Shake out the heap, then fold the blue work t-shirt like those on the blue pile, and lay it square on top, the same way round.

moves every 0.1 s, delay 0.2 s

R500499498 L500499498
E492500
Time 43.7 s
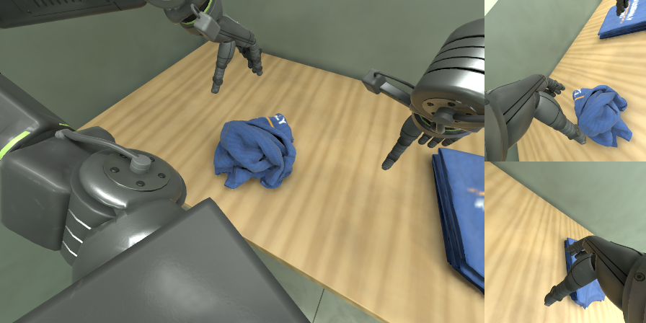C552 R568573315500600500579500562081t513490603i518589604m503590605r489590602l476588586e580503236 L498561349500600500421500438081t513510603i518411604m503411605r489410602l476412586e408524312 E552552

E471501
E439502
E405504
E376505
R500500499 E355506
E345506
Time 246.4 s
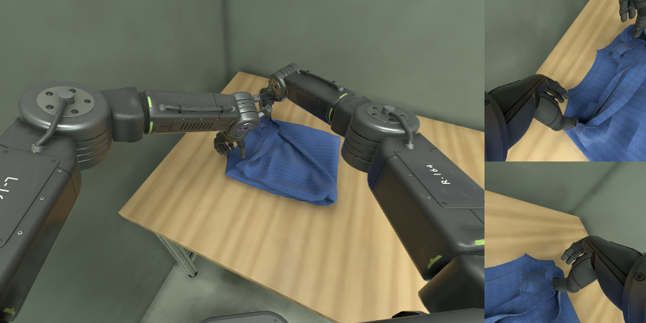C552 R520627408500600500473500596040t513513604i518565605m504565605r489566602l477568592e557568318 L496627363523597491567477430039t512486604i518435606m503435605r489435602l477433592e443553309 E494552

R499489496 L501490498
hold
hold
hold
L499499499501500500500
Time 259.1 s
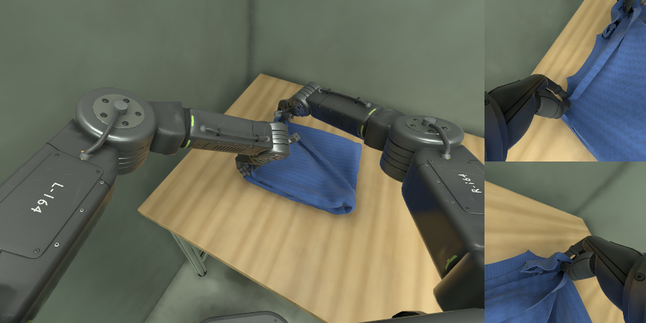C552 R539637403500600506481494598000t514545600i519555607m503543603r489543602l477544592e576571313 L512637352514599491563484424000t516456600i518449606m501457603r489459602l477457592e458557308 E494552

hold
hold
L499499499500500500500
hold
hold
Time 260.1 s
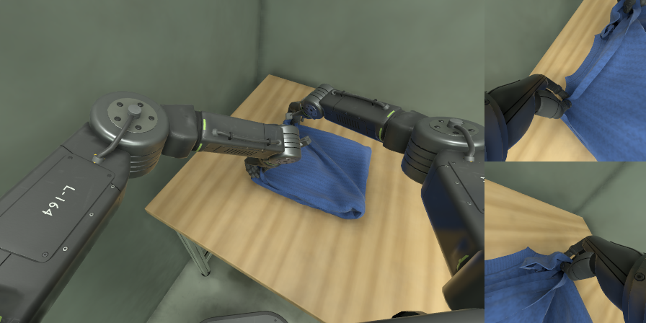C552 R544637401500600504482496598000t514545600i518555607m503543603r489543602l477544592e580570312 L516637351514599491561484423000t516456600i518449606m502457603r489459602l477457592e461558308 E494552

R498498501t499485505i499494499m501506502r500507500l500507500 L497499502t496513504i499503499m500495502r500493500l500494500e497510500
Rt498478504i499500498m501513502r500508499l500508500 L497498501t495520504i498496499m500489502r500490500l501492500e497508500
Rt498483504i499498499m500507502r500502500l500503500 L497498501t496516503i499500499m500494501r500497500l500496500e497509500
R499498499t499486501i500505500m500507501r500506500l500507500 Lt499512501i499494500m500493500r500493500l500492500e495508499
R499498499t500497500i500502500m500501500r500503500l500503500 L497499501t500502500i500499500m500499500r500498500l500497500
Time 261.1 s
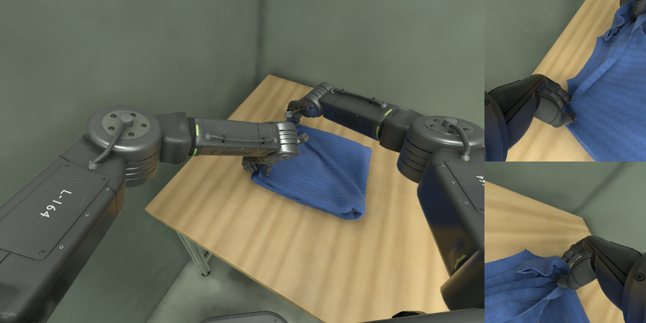C552 R544636402500600504482496598024t513521605i517557605m504558605r489558602l476560592e579570312 L515636352514599491561484423022t513478605i517444606m503443606r489443602l477441592e458563308 E494552

R497484497495488499500t500498500i500501500m500501500r500501500l500502500 L497485500501499504500t500501500i500499500m500499500r500499500l500499500e507487501
R496484497495486499500t500494500i500506500m500506500r500506500l500506499 L497484501t500506500i500494500m500494500r500494500l500494499e506483501
R496485497495484498500t500498500i500501500m500502500r500501500l501502499 L497485501500499503500t500501500i500499500m500499500r500499500l500499499e510481501
R496488497496482498500t500493500i500507500m500507500r500507500l501507500 L498488501500499503500t500506500i500494500m500494500r500494500l500494500e509487500
R497493497496482498500l501504500 L497493500500499503500t500508500i500493500m500493500r500493500l500493500e510491500
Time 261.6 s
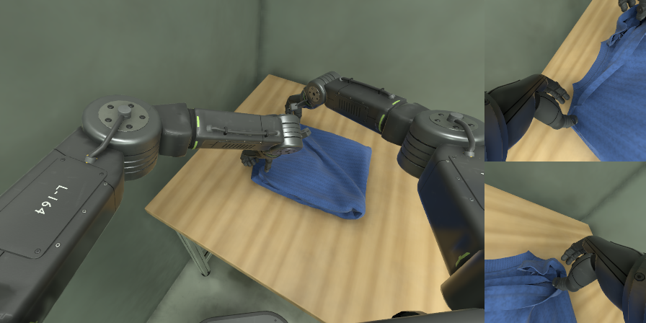C552 R543630402501600498465502594039t512514605i517565605m503565605r489565602l477567592e578568313 L514630353510599492563488423035t512484605i517437606m503437606r489436602l477434592e459557308 E494552

R497496498497487498500l500503500
R498498498498493499500l500501500 L498498500
Rm500501500
Rl500501500
hold
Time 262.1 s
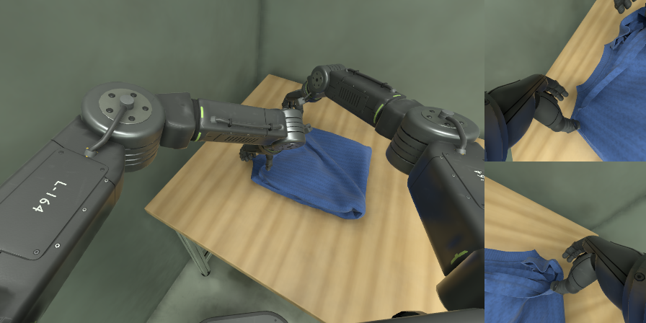C552 R542628401503600494450507586049t512509605i517570605m503570605r489570602l477572592e574568314 L513628354507599492564489424050t512492605i518430606m503430606r489429602l477428592e461554308 E494552

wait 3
R499499499
hold
hold
R500499498
hold
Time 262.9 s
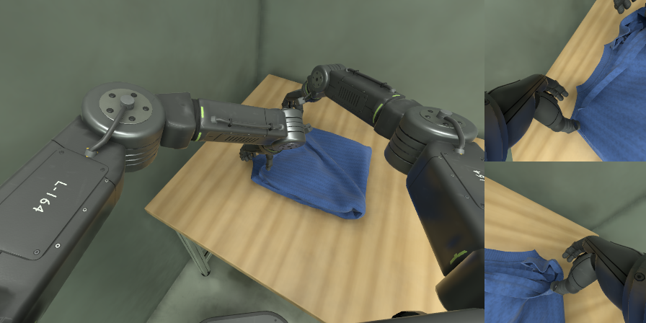C552 R542628402503600494450507586049t512509605i517570605m503571605r489570602l477573592e574568315 L513628354507599492564489424050t512492605i518430606m503430606r489429602l477428592e461554308 E494552

hold
R501499495t500494500i500506500m500505500r500506500l500505499 L499500498500499501500
R503500491t500497500i500503500m500503500r500503500l500502500
R505501489t500493500i500507500m500507500r500507500l500504499 L500502498
R505503487t500497500i500502500m500503500r500503500 L500502499
R505505488t500492500i500507500m500507500r500507500l500506497 L499504499501500500500
R504508488t500489499i500511499m500511500r500509500l500508496 L498504499
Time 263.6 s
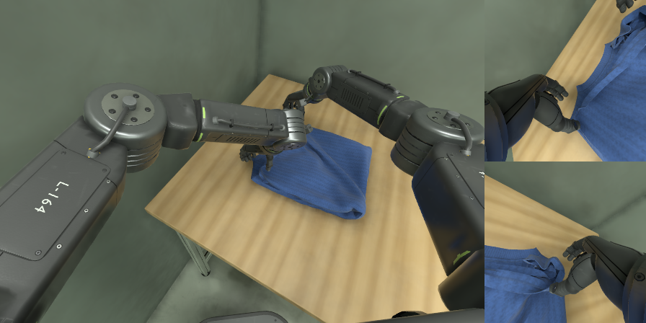C552 R543629400503600494450507586058t512504605i518575605m503575606r489575602l477576591e577568314 L513629354506599492564490424050t512492605i518430606m503430606r489429602l477428592e461555308 E494552

R502511491t501489499i500511499m500511500r500511500 L498506499
R501513495501500500500t500498500i500502500m500502500r500503500l499504498 L498506499
R499513498t500498500i500501500m500502500r500503500l499505497 L498507499
R498511500t500503501i500497501m500499500r500498500l499502499 L498507499
R497508502t500505501r500495500l499499500 L499508498501500501500e501510498
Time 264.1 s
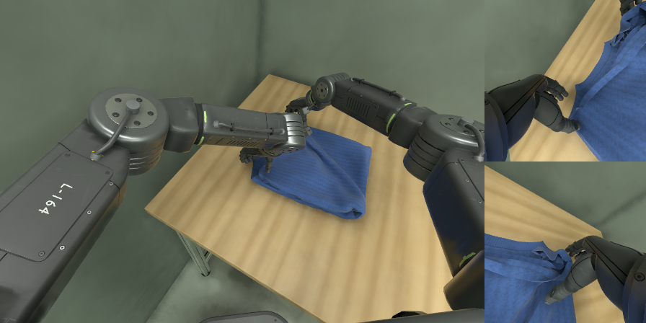C552 R545633397503600494450507586081t513492604i518587605m503587606r489587602l477582589e581570312 L513631354506600493564490424050t512492605i517430606m503430606r489429602l477428592e462556308 E494552

R496504504t500513503i500493502m500497500r500494500 L499508498e501511498
R495501505t500503500i500497500m500497500r500498500 L499508498e501511498
R495500506t500501499i500496499m500494499r500496500l500499501 L499508499501500500500e501509498
R494500506t500500499i500494499m500491500l500498501 L499507499501500501500e503509498
R495501506501500500500t500503499m500494500r500494500l500496501 L499507499
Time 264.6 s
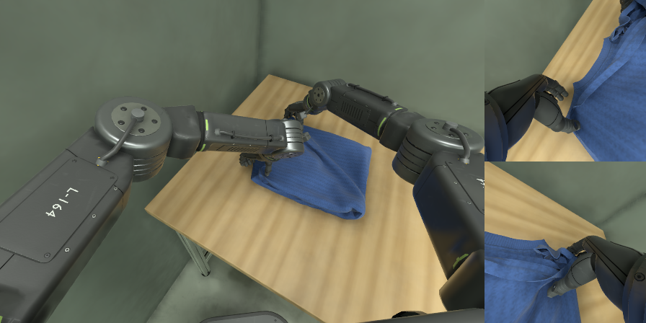C552 R544637398503600495450506586070t513500606i518581607m503584606r489582602l477579590e576572313 L513635354505600493564491424050t512492605i517430606m503430606r489429602l477428592e462560307 E494552

R495502506t500508499i500493499m500495500 L499507498501500501500
R495503505t500503500i500497500m500495500r500496500l500496501 L499506498
R496504503t500504500i500496500m500495500r500496500l500498500 L499504498502500500500
R497504501t500503500m500499500r500494500l500496500 L498503499
R499503499t501516499i500492500m500498500r500494500 L499503499501500501500
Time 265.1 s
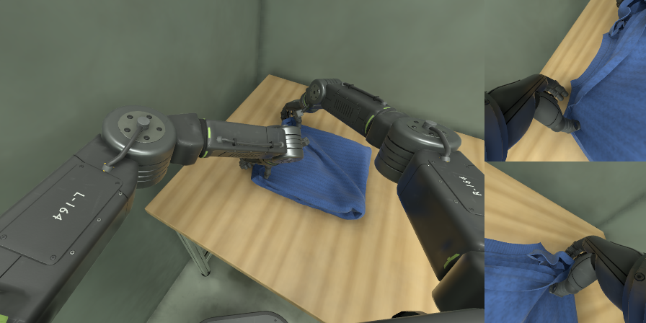C552 R542638402503600495450506586056t513505605i517573605m503574605r489575602l477574592e569574314 L513638353504600494565493424050t512492605i517430606m503430606r489429602l477428592e463563307 E494552

R499502498t500502500i500499500m500498500r500499500l500501500 L499502499
Rt501511499i500494499m500494499r500495500l500497500
Rt500494500i500503500m500499500r500501500l500502500
Rt500493500
Rt499491500 Lt501499499
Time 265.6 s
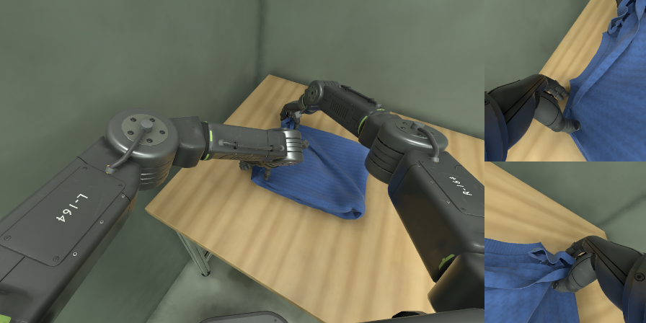C552 R542639402503600495450506586043t513513604i517567605m503570605r489569602l477571592e568574315 L513639354503600495565494424050t512492605i517430606m503430606r489429602l477428592e463564307 E494552

Rt499494500
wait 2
R499499497t500499500
R499501497 L499501499
R499502497t500501500 L499502499
R499503498 L499503498t500500501
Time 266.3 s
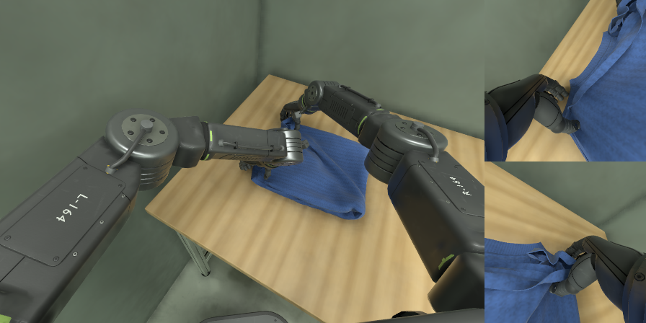C552 R542640402503600495450506586052t512505605i517570606m503570605r489570602l477573592e568574315 L513639354503600495565494424049t513492604i517430606m503430606r489429602l477428592e463564307 E494552

R499503498 L499503498
Rt501501500 L499503498
Rt501502500 L499504499
R499502497 L500503499t500501500
Rt501502500
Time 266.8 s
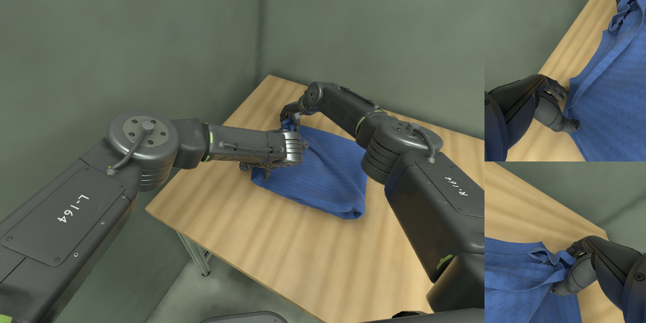C552 R542641403503600495450506586052t512506604i517570606m503570605r489571602l477573592e566575315 L513640354503600495565494424049t513491605i517430606m503430606r489429602l477428592e464564307 E494552

Rt501503500
L499502499
Rt502503500
hold
Lt500502500
hold
R499502499t502503501
R499502499499500500500 L499502499500500500500
R499503499498500499500 L499502499500500499500
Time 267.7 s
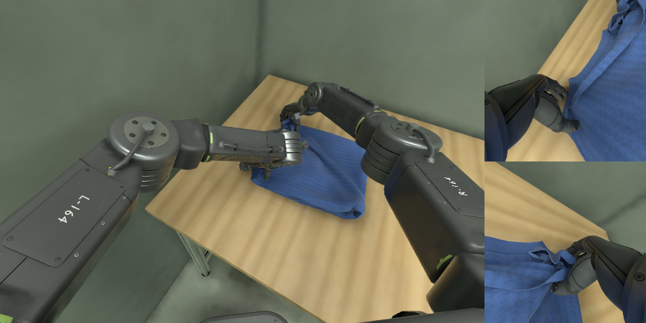C552 R542641403503600495450506586051t512507604i517570606m503570605r489570602l477573592e566575315 L513641354504600495565494424050t513492604i517430606m503430606r489429602l477428592e464565307 E494552

R499503498498500499500 L499503499499500499500
Rt502504500
R499502498
R499502498500500500500t503504500
Rm500499500r500499500l500499500 Lt500500501m500502500r500501500l500502500
